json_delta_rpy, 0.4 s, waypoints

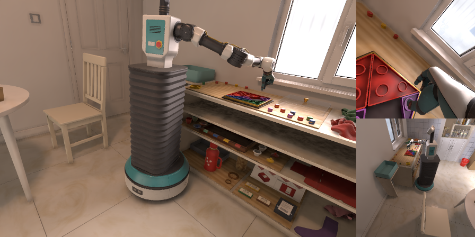R 430 -663 910, 2 -1 -100, 98 -18 2, 27, tips 15 18 124, 15 76 126, 6 44 73, -10 40 64, -22 40 58. Base. Camera -1129 -728 1215, 82 41 -40, 47 -88 7

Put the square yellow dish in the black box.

{"arm": {"position": {"x": 33.3, "y": 159.5, "z": 12.1}, "rotation": {"roll": 0.3, "pitch": 0.2, "yaw": 24.7}, "thumb": {"thumb_x": 0.1, "thumb_y": 0.3, "thumb_z": 0.0}, "index": {"index_x": 0.0, "index_y": -0.7, "index_z": 0.0}, "middle": {"middle_x": -0.1, "middle_y": 0.1, "middle_z": 0.3}, "ring": {"ring_x": 0.0, "ring_y": 0.1, "ring_z": 1.6}, "little": {"little_x": 0.5, "little_y": -0.5, "little_z": 1.6}}}
